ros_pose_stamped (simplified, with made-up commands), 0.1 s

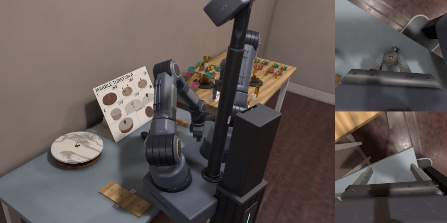R 346 -515 142, 0 1 -100, -99 11 0, 110. L 241 -239 25, -14 -10 -98, -60 80 0, 41. Base. Camera -565 805 963, 62 -61 -50, -67 -74 7
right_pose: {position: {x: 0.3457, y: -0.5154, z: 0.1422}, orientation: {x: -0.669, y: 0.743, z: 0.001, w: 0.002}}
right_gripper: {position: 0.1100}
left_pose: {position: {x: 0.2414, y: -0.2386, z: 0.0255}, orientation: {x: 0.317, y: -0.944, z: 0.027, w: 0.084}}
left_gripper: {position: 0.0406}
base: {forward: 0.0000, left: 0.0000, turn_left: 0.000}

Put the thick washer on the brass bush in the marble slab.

right_pose: {position: {x: 0.3456, y: -0.5154, z: 0.1423}, orientation: {x: -0.669, y: 0.743, z: 0.002, w: 0.002}}
left_pose: {position: {x: 0.2423, y: -0.2379, z: 0.0328}, orientation: {x: 0.317, y: -0.944, z: 0.027, w: 0.083}}
left_gripper: {position: 0.0013}
base: {forward: 0.0000, left: -0.0002, turn_left: 0.000}
